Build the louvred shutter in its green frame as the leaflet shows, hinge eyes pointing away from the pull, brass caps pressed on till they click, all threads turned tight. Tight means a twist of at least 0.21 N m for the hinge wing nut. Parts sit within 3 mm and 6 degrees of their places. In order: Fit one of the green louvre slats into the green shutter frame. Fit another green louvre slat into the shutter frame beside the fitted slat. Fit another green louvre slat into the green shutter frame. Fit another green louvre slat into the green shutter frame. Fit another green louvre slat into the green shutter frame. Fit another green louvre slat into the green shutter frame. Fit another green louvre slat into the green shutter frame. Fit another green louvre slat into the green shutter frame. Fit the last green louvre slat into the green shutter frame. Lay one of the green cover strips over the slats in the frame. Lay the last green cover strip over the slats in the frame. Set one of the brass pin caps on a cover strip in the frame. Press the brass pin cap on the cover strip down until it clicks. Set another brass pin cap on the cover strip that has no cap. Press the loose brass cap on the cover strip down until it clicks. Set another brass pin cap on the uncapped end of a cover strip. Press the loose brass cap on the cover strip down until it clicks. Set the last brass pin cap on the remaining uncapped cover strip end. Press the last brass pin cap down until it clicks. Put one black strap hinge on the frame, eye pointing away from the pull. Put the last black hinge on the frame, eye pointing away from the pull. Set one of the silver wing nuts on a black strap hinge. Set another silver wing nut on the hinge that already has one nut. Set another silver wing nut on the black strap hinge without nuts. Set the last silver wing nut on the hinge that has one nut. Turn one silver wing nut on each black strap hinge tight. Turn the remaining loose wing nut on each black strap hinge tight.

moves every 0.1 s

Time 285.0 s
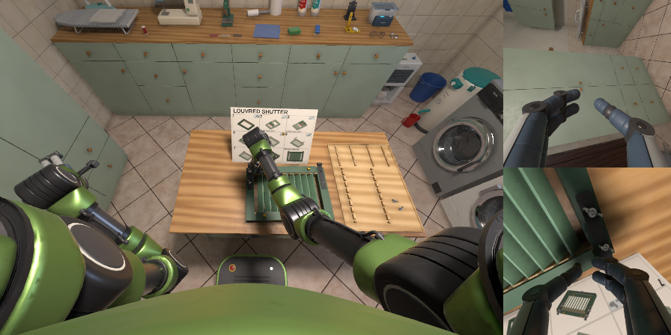C561 R508709367483598513407480531013t500484645i512515647m488514646e535645285 L352629322429526565516596479020t500519646i512482647m488482647e437657249

R578501474513553511500
R576501475513553511500
R572501475512553512500
R570500477509553511500
R568500478506554512500
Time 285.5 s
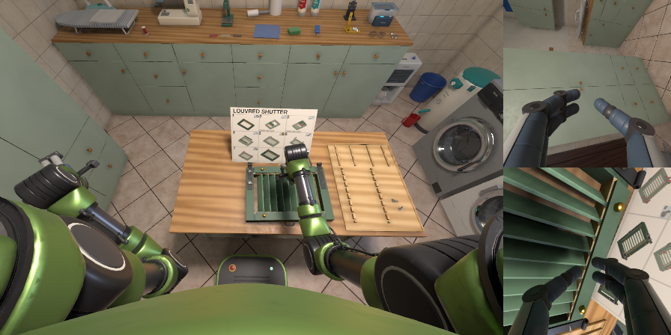C561 R543710357492589544468456584013t500484645i512515647m488514646e551655262 L352629322429526565516596479020t500519646i512482647m488482647e436657250

R567500479503554512500
R566501479501555512500
R566500480500554512500
R567500481498554512500
R568500480497554512500
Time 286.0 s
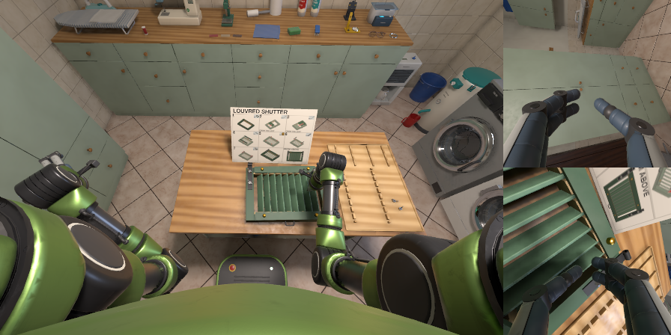C561 R569710349510589544540456580013t500484645i512515647m488514646e556657254 L352629323429526565516596479020t500519646i512482647m488482647e436657250

R569500480495554513500
R570500480494554513500
R572499480493553514500
R575499480491553515500
R577499479490552516500
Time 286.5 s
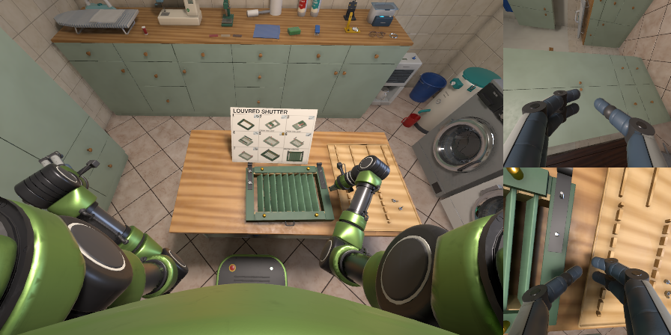C561 R604710340518597519596479519013t500484645i512515647m488514646e563656259 L352629323429526565516596479020t500519646i512482647m488482647e436657250

R579499478490552515500
R580499478492552514500
R580499477494552511500
R580499477496553509500
R578500476498554506500
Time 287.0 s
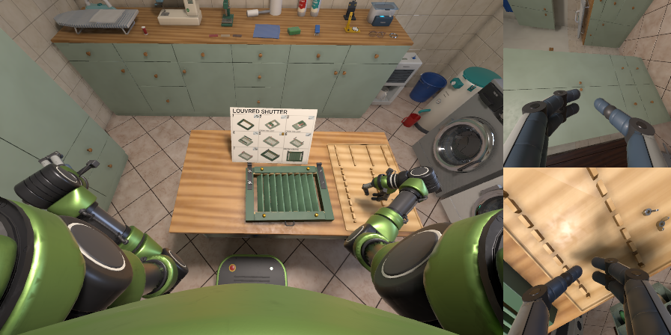C561 R638710330504600499583496445013t500484645i512515647m488514646e582650266 L352629322429526565516596479020t500519646i512482647m488482647e436657250

R576499477500555503500
R575499477501555500500
R573500478502554499500
R565508480502549499500
R553515484501540498500
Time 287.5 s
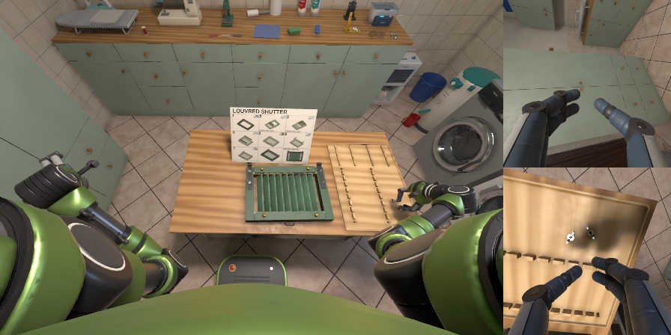C561 R667711322500600499525499403013t500484645i512515647m488514646e596644265 L352629323429526565516596479020t500519646i512482647m488482647e436657250

R534521490501525498500
R516522495500512498500
R503516499
R499508500
hold
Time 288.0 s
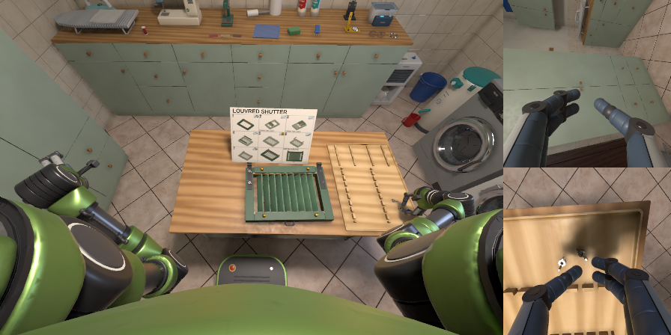C561 R676719319501600499503499400013t500484645i512515647m488514646e601641266 L352629323429526565516596479020t500519646i512482647m488482647e436657250

hold
hold
hold
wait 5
R498498499
hold
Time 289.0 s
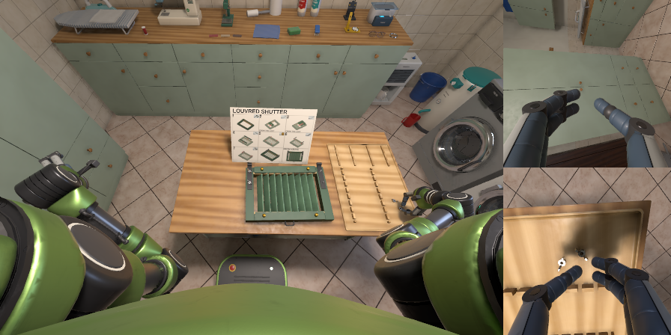C561 R676719319501600499503499400013t500484645i512515647m488514646e601641266 L352629323429526565516596479020t500519646i512482647m488482647e436657250

hold
hold
R498505500
R497511500
R497517500
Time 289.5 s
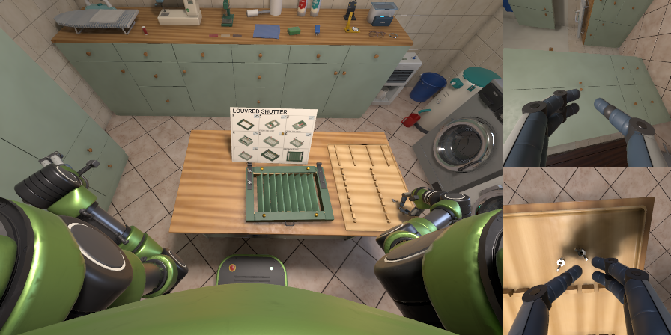C561 R675722320501600499503499400013t500484645i512515647m488514646e601641266 L352629323429526565516596479020t500519646i512482647m488482647e436657250

R498518499
R498518499
R499515499
R499509499
hold
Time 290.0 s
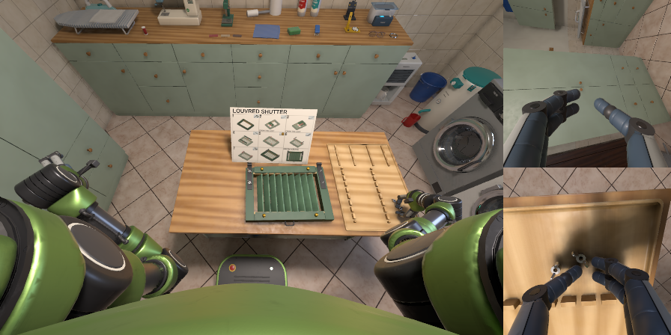C561 R675728320501600499503498400013t500484645i512515647m488514646e603639267 L352629323429526565516596479020t500519646i512482647m488482647e436657250

hold
Rt500504500i500495500m500496500
Rt500505500
Rt500505500i500494500m500496500
Rt500505500i500494500m500495500
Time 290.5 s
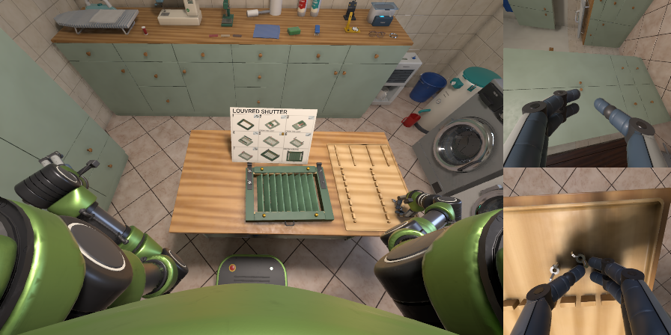C561 R675728320501600499503499400004t500489645i512510647m488510646e603639267 L352629323429526565516596479020t500519646i512482647m488482647e436657250

Rt500505500i500494500
Rt500505500m500495500
R500497499t500501500i500498499m500499500
R500489499t500503498i500496498m500498499
R499478499t500506497i500494497m500497498
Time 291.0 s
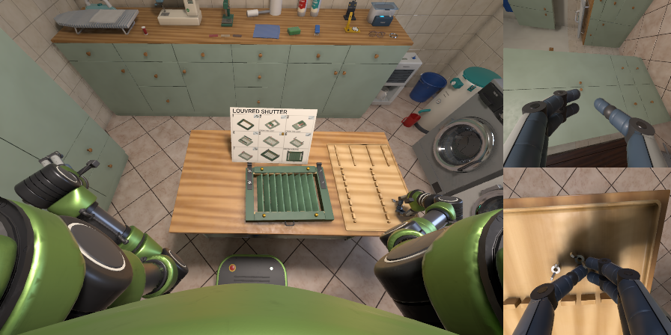C561 R675727320501600499503499400000t500493645i512506647m488506646e603639267 L352629323429526565516596479020t500519646i512482647m488482647e436657250

R498460500500499500500t500508496i500493497m500495498
R492447502500496499500t500506497
R469455510500483499500i500492497
R443473518499469499500t500506498
R425489524499459498500
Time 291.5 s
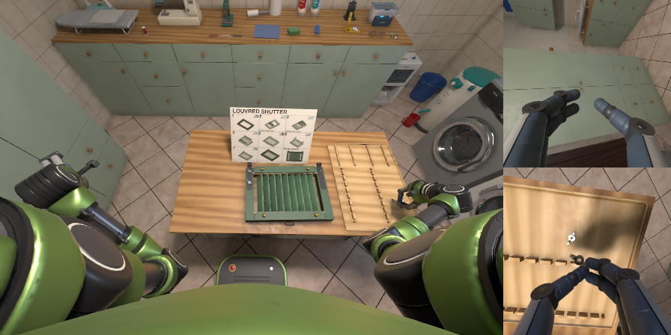C561 R663711324504600499526498403000t500494644i512506647m488504645e593646265 L352629323429526565516596479020t500519646i512482647m488482647e436657250

R418496527499455498500
R416499528500454498500
R416500528500454498500
R416501527500454498500
R416501527501453498500i500491496m500496498
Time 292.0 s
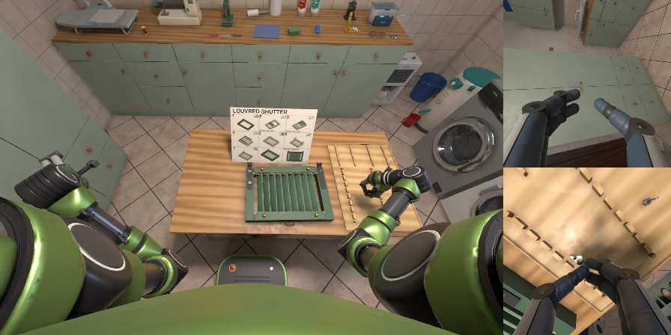C561 R631710335508600501576495436000t500495645i512506647m488504645e577652264 L352629323429526565516596479020t500519646i512482647m488482647e436657250

R417501527501453499500
R418500527501454499500
R423500526502457499500
R431501523502462500500
R450506516501472500500
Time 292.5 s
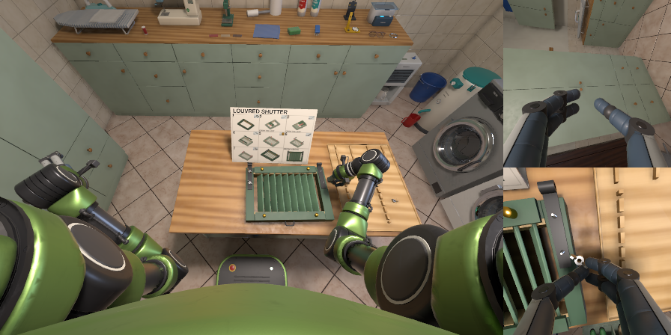C561 R595710347508599509600492501000t500495645i512506647m488503645e567653266 L352629322429526565516596479020t500519646i512482647m488482647e436657250

R469511509501483501500
R486509504501492501500
hold
hold
R500500499
hold
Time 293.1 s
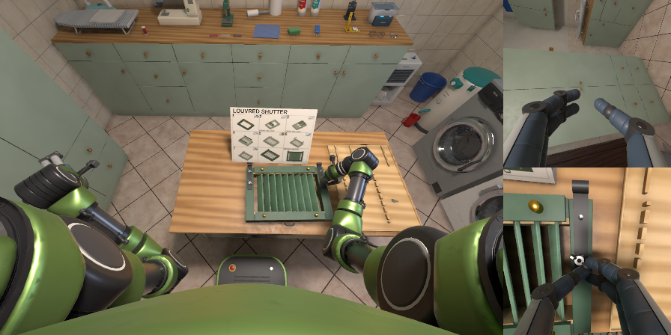C561 R590713349506599511599493511000t500495645i512506647m488503645e566653267 L352629322429526565516596479020t500519646i512482647m488482647e436657250

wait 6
R501500499
hold
hold
hold
hold
R501499499501500500500
R502500498503500500500
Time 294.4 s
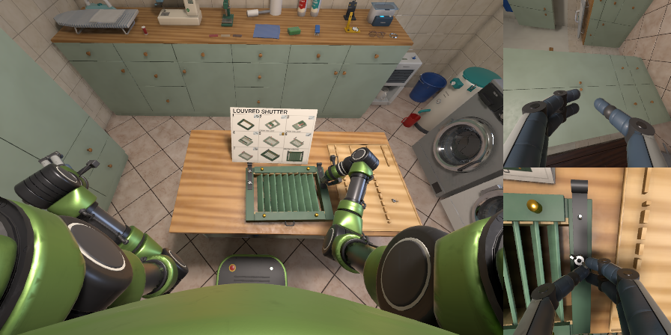C561 R590713349506599511599493511000t500495645i512506647m488503645e566653267 L352629322429526565516596479020t500519646i512482647m488482647e436657249

R502500498504500500500
R502501497504500500500
R501502498503500500500
R501505498
R500506499
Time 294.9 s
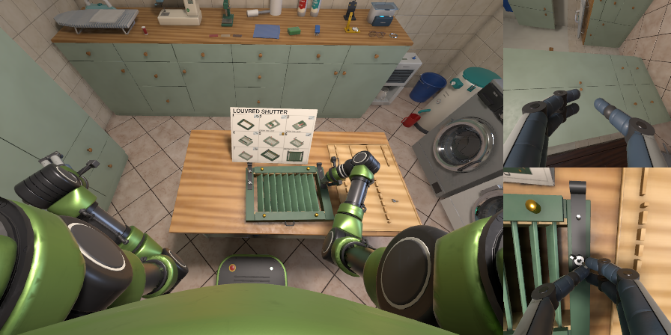C561 R591715348506599516599492511000t500495645i512506647m488503645e565654265 L352629322429526565516596479020t500519646i512482647m488482647e436657250

R500507499
R500506499
R500506499
R500506499
hold
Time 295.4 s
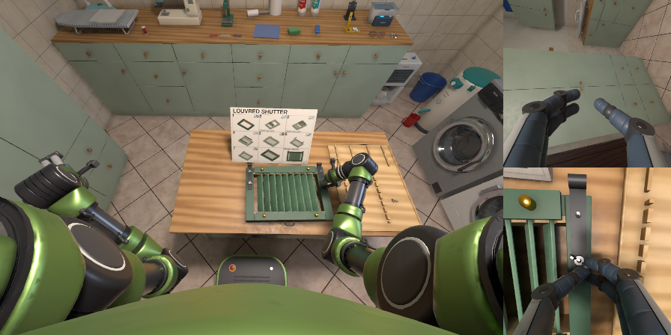C561 R591718348506599515599492511000t500495645i512506647m488503645e565654265 L352629322429526565516596479020t500519646i512482647m488482647e436657250

R500502499
hold
hold
R497500498500523500500
R493500497500546500500
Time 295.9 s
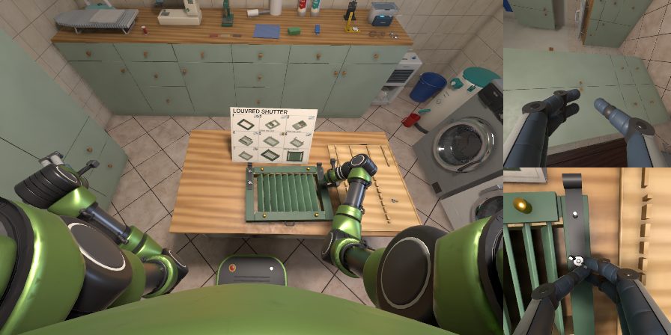C561 R590718348508599514600492497000t500495645i512505647m488503645e565654264 L352629322429526565516596479020t500519646i512482647m488482647e436657249

R490500496500563500500
R488500497501568500500
R488500500501570500500
R488500502501570500500
R489500505502567500500
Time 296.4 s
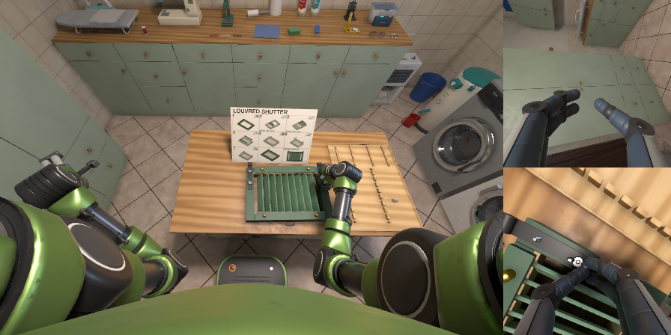C561 R586718348517599499550491414000t500495645i512505647m488503645e557657252 L352629323429526565516596479020t500519646i512482647m488482647e436657250

R491500507502563500500
R494500506502547500500
R496500504502527500500
hold
hold
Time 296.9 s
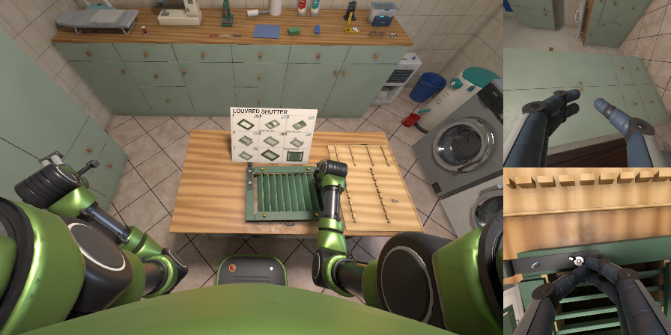C561 R584718350515599493500493400000t500495645i512506647m488503645e556657252 L352629323429526565516596479020t500519646i512482647m488482647e436657250

hold
hold
Rt500503498i500493497m500498499
Rt500501500i500498500m500499500
Rt500499500i500501500m500501500
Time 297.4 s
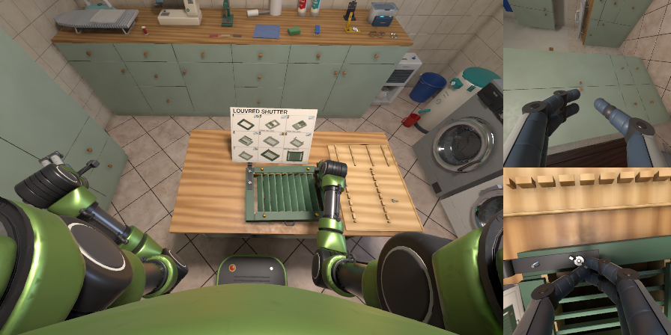C561 R584718350515599493500493400000t500494645i512507647m488504645e556657252 L352629323429526565516596479020t500519646i512482647m488482647e436657250

Rt500498500i500502500m500503500
Rt500496500i500503500m500504500
Rt500494500i500506499m500506500
Rt500492500i500507499m500506501
R501499499t500493501i500506499m500505501
Rt500496501i500502500m500504501
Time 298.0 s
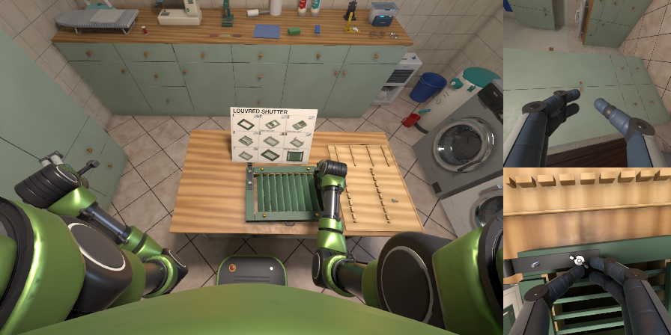C561 R584718350515599493500493400009t500486645i512514646m488511646e556657252 L352629323429526565516596479020t500519646i512482647m488482647e436657250

Rt500499501
R500497499
R500488499
R502480498500497500500t500500499i500501500m500502500
R508475497500488500500
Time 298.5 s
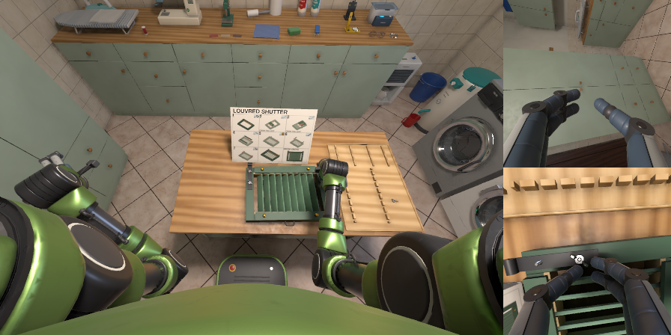C561 R584715350515599493501493400011t500485646i512514646m488513646e556657252 L352629323429526565516596479020t500519646i512482647m488482647e436657250

R515478496500476500500t500499500
R523486494500461501500
R530493493500451502500
R534498493500445502500
R535499494500443502500
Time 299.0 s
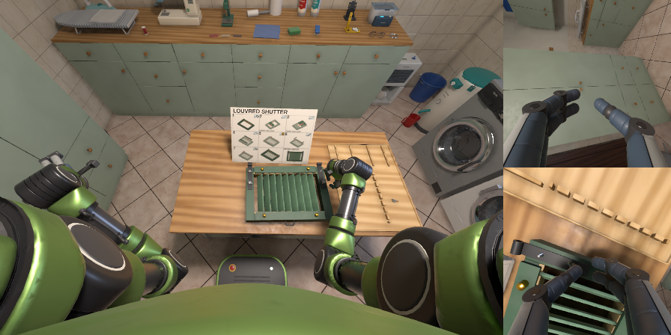C561 R594710348515599501554493416013t500484646i512515646m488514646e559657254 L352629323429526565516596479020t500519646i512482647m488482647e436657250

R535499494500443502500
R535499494500443501500
R535499493500443499500
R535500492501444495500
R535500491505446487500
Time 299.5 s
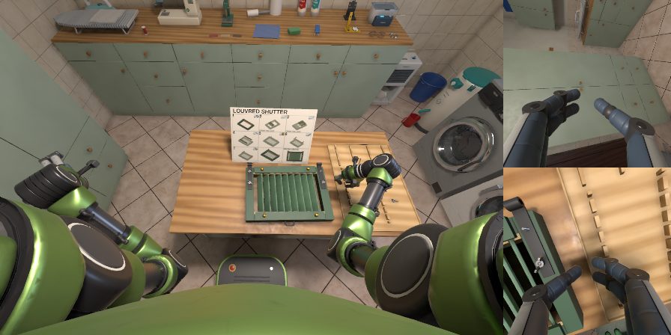C561 R609710345510599512599491486013t500484646i512515646m488515646e570653266 L352629323429526565516596479020t500519646i512482647m488482647e436657250

R533500491509448481500
R531500491509449478500
R530499492506448478500
R529499493500447479500
R528499494496446482500
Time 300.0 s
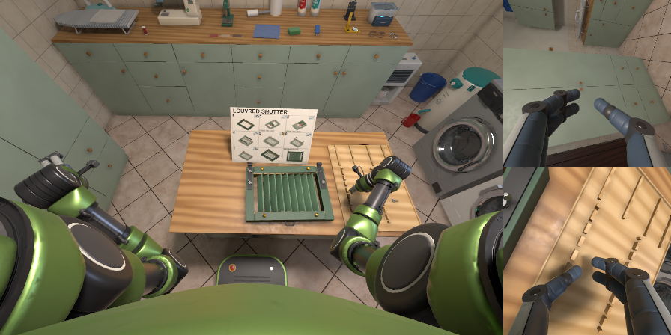C561 R624710343520592535574462556013t500484646i512515646m488515646e572653265 L352629323429526565516596479020t500519646i512482647m488482647e436657250

R528500495490446486500
R529500495486446490500
R530499496482447494500
R530499495479448498500
R532498495476449502500
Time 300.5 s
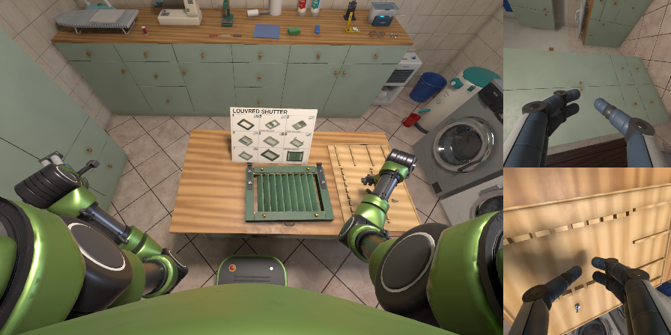C561 R636710341506596527503472596013t500484646i512515646m488515646e579648275 L352629323429526565516596479020t500519646i512482647m488482647e436657250

R534498495476449503500
R535498495480447502500
R534499494487445500500
R534499493494444499500
R533499493498443498500
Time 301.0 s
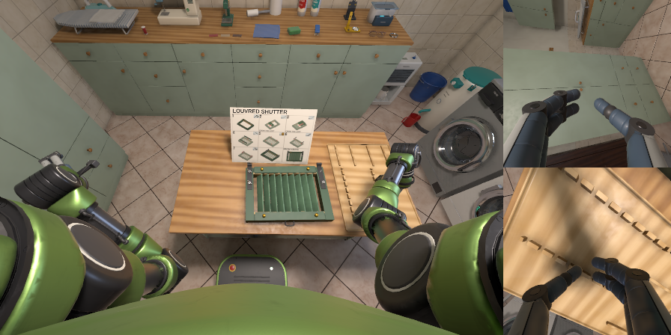C561 R651710338494600500431496573013t500484646i512515646m488515646e588640284 L352629322429526565516596479020t500519646i512482647m488482647e436657249

R533499492501443498500
R533500493502443498500
R533500493503443498500
R532502494503444498500
R529509494503450498500
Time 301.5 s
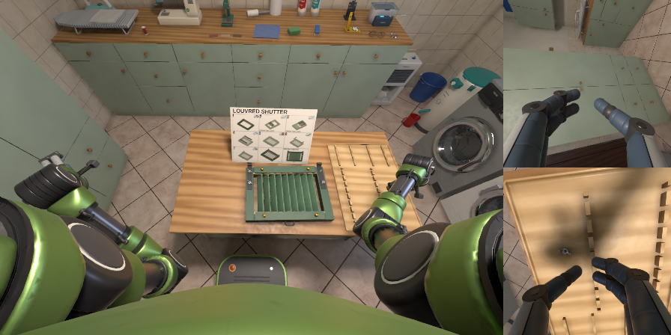C561 R665711335496600496400496495013t500484646i512515646m488515646e588644276 L352629322429526565516596479020t500519646i512482647m488482647e436657250

R524516495503460498500
R515522496502475499500
R507521498
R501514499
hold
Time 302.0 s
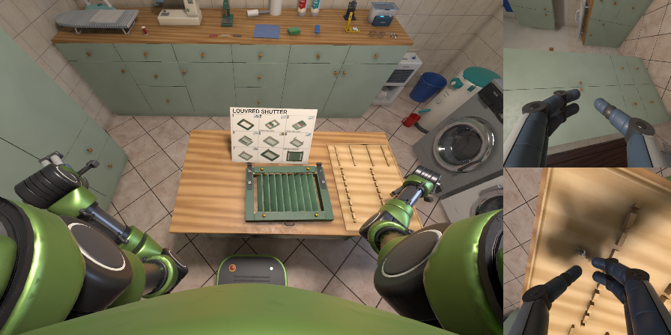C561 R672719334499600497409497459013t500484646i512515646m488515646e592643275 L352629323429526565516596479020t500519646i512482647m488482647e436657250

hold
R498500499501500500500
R499499499
hold
hold
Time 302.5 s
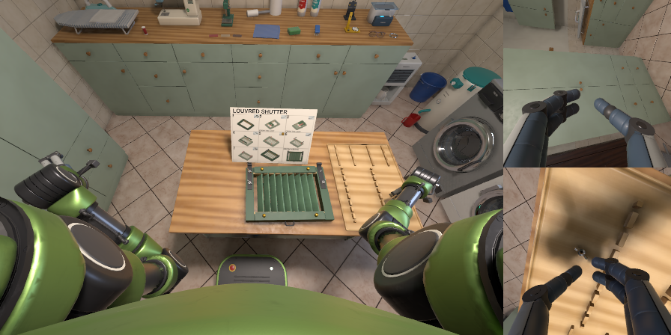C561 R672719334499600498409498459013t500484646i512515646m488515646e592643274 L352629322429526565516596479020t500519646i512482647m488482647e436657250

hold
hold
R500505499
R500511499500501499500
R500517499
R499519500
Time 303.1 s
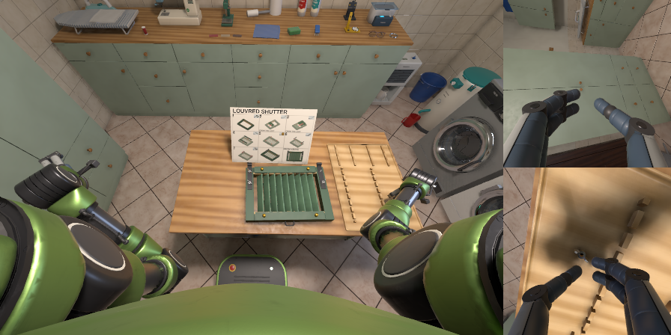C561 R672723334499600498408498460013t500484646i512515646m488515646e593642275 L352629322429526565516596479020t500519646i512482647m488482647e436657250

R499518500
R499515499
R499509499
hold
hold
